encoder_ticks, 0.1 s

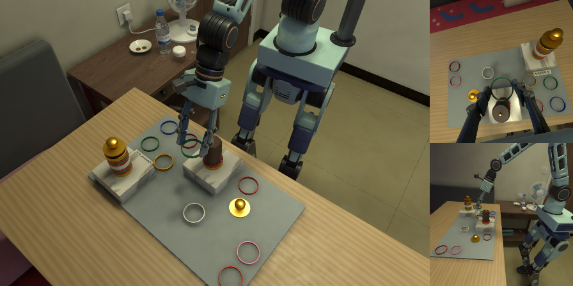R joints 9 21 5 107 -3 28 1, 596 -42 193, 39 -2 -92, -5 -100 0, 58. Torso joints 426. Base. Camera 1002 274 830, -53 -33 -78, -53 85 0
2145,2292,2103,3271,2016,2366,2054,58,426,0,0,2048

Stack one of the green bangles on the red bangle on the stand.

2130,2220,2104,3356,2012,2357,2067,54,425,0,0,2048
